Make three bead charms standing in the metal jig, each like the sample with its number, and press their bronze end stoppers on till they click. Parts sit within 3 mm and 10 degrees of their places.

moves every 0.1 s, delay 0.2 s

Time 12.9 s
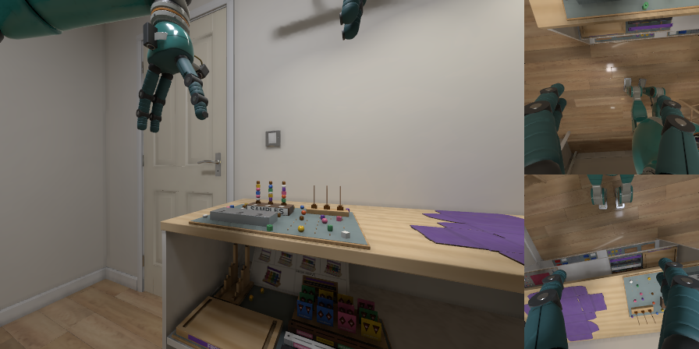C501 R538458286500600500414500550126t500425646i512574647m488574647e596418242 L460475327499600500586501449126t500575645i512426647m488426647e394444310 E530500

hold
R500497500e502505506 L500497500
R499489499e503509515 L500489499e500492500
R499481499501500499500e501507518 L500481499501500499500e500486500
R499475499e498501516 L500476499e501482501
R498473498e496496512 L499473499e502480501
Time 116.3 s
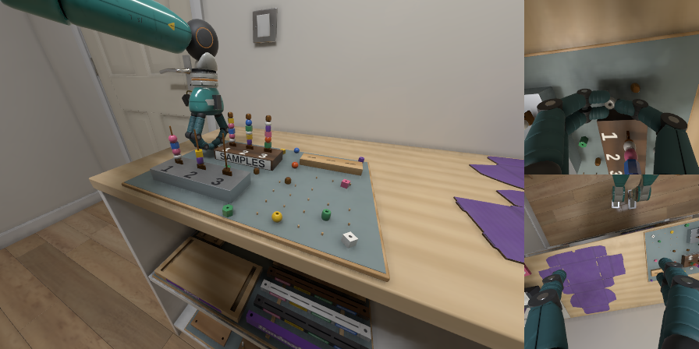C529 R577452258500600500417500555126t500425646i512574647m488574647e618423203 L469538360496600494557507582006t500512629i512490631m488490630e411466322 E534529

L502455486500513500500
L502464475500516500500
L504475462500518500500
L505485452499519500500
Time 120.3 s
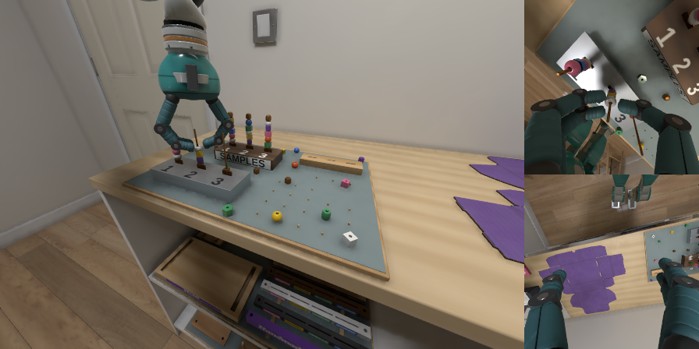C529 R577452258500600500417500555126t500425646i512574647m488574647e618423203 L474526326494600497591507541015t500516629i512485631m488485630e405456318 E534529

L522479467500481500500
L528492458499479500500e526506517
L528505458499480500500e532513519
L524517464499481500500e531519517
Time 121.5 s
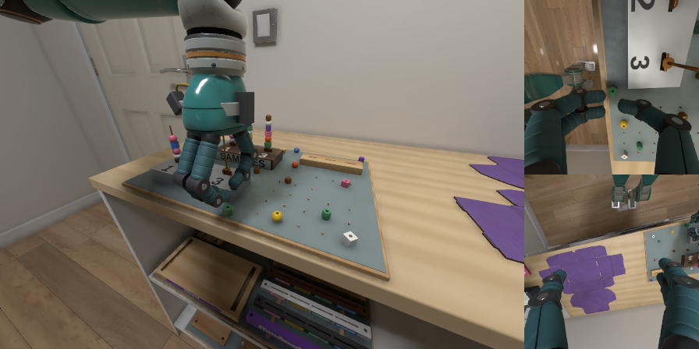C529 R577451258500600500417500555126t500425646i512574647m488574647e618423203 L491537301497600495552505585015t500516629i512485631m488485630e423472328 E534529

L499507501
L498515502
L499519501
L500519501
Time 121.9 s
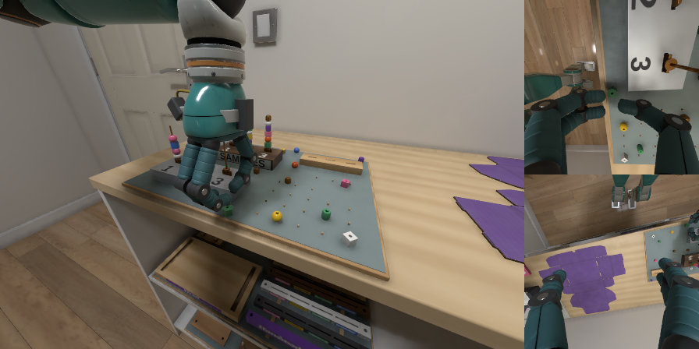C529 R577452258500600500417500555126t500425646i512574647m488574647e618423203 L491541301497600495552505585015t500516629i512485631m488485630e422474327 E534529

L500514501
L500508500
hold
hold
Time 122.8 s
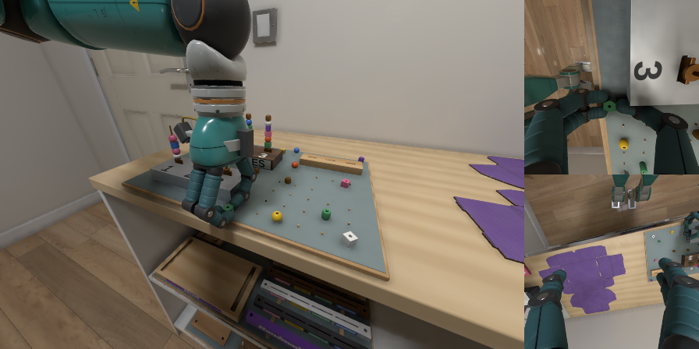C529 R577452258500600500417500555126t500425646i512574647m488574647e618423203 L491547301498600496552505585008t500513629i512488631m488488631e422478327 E534529

L499502499t500500499i500501499m500501499
hold
Lt500499500i500502499m500501499
hold
hold
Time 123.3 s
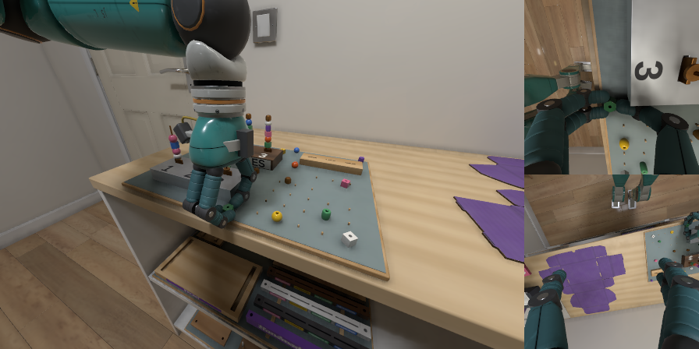C529 R577452258500600500417500555126t500425646i512574647m488574647e618423203 L491547301498600496552505585007t500513628i512490630m488489630e422478327 E534529

L499497499
L499490499
L500477500500501500500
L500465501500504500500e499477502
L496457506500511500500e495469499
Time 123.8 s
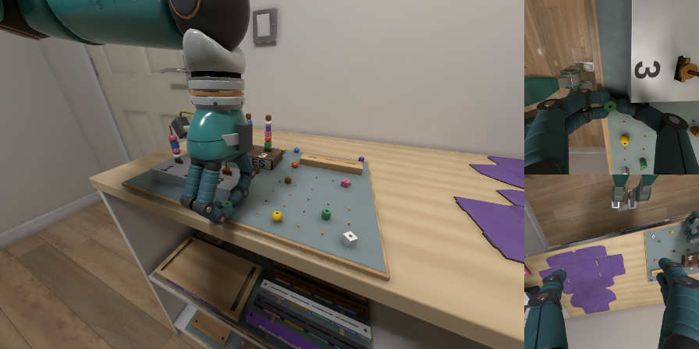C529 R577451258500600500417500555126t500425646i512574647m488574647e618423203 L491542301498600496553505585007t500513629i512490630m488489630e422475327 E534529

L491455512500518500500
L484460523500522500500
L477469533500523500500
L472476539500523500500
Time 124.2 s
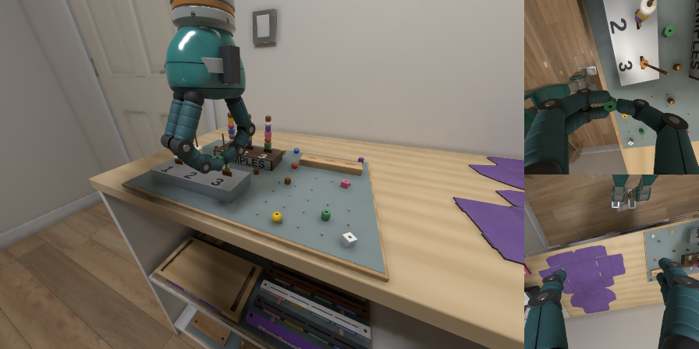C529 R577452258500600500417500555126t500425646i512574647m488574647e618423203 L487524307497600497572505570007t500513629i512490630m488489630e416461325 E534529

L471482540500523500500
L477489532500518500500
L484495523501513500500
L492499512501507501500
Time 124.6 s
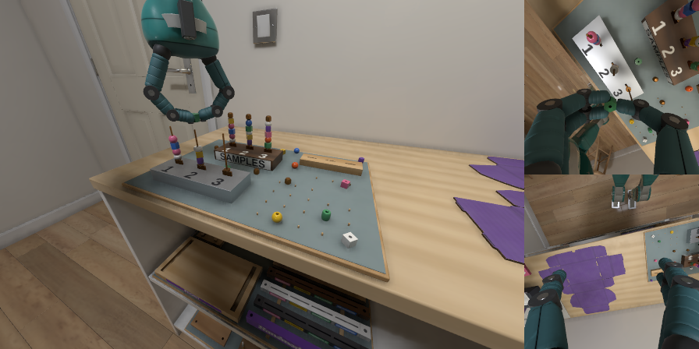C529 R577452258500600500417500555126t500425646i512574647m488574647e618423203 L475515322496600497590505544007t500513629i512490630m488489630e404452316 E534529

hold
hold
hold
L502506501
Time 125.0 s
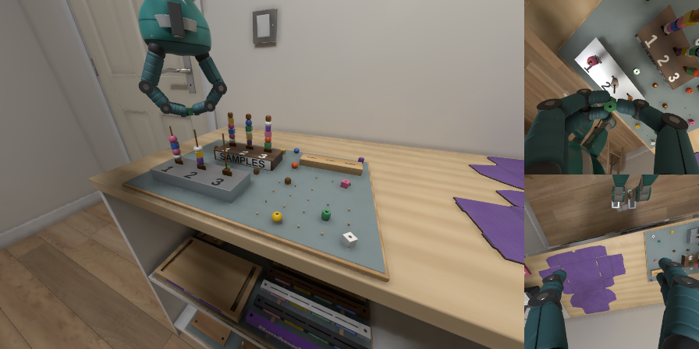C529 R577452258500600500417500555126t500425646i512574647m488574647e618423203 L473515326495600498592505538007t500513629i512490630m488489630e402451315 E534529

L503511502
L502512502
L500510501
L500508500
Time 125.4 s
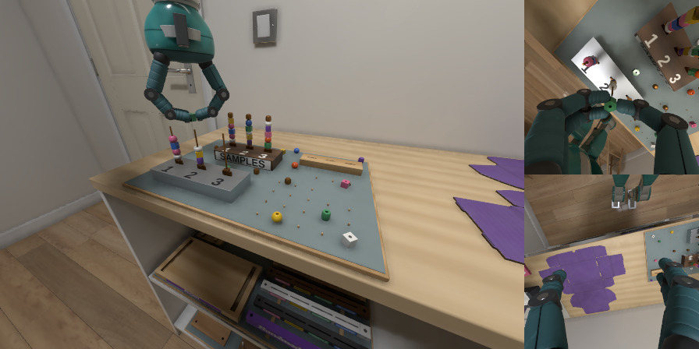C529 R577452258500600500417500555126t500425646i512574647m488574647e618423203 L474519326495600498592505538007t500513629i512490630m488489630e403453316 E534529

L500506500
L500505500
L500506500500499500500
L500509500500493500500
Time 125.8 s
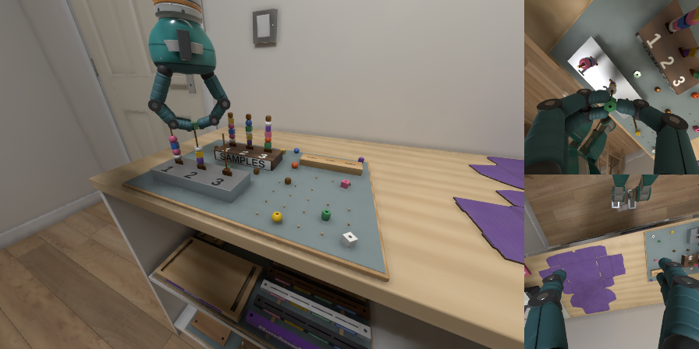C529 R577452258500600500417500555126t500425646i512574647m488574647e618423203 L474522326495600498592505538007t500513629i512490630m488489630e404454317 E534529

L500512501500487499500
L500513501500484499500
L500513500500485500500
L500509500500491500500
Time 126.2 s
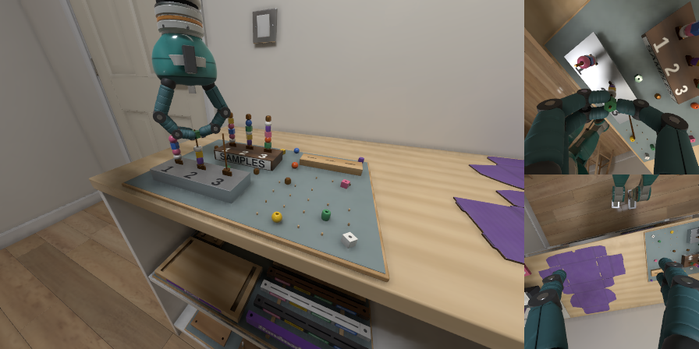C529 R577452258500600500417500555126t500425646i512574647m488574647e618423203 L474526326496600497585505553007t500513629i512490630m488489630e403456317 E534529

L500504500500497500500i500501500m500501500
L500502500t500499500i500501500m500501500
L500501500t500501500i500499500m500499500
Lt500503500i500498500m500498500
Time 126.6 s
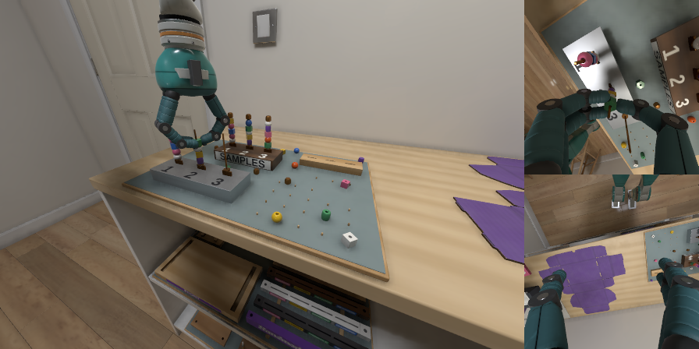C529 R577452258500600500417500555126t500425646i512574647m488574647e618423203 L474529326496600497580505560007t500513629i512490631m488489631e404457317 E534529

Lt500504500i500496500m500496500
hold
Lt500501500
hold
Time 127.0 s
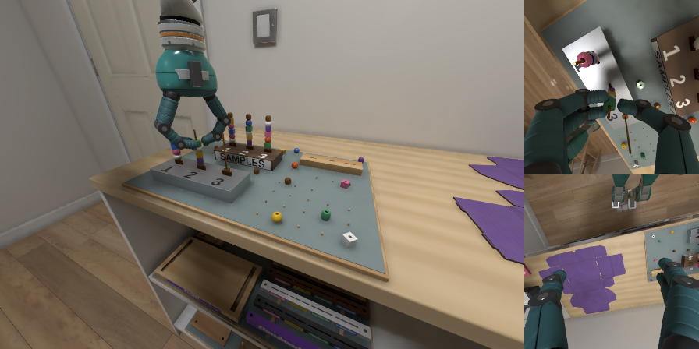C529 R577452258500600500417500555126t500425646i512574647m488574647e618423203 L474529326496600497580505560014t500517629i512486631m488486631e404457317 E534529

Li500499500m500499500
hold
hold
hold
